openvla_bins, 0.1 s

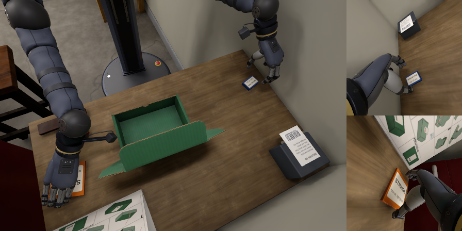R -335 198 562, -57 42 70, 13 89 -43, 96, tips 15 -19 119, 21 113 120, 4 113 122, -12 113 118, -28 110 98. L 319 -160 688, -5 40 91, -63 -72 28, 66, tips 15 -6 124, 24 -87 126, 7 -87 125, -10 -40 66, -21 -39 59. Base. Camera 631, 5 -39 -92

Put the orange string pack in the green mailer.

128 129 130 128 128 128 254 128 128 128 128 128 128 128 128 128 128 128 128 128 128 128 128 128 128 128 128 128 176 128 128 128 128 128 128 128 128 128 128 128 128 128 128 128 128 128 128
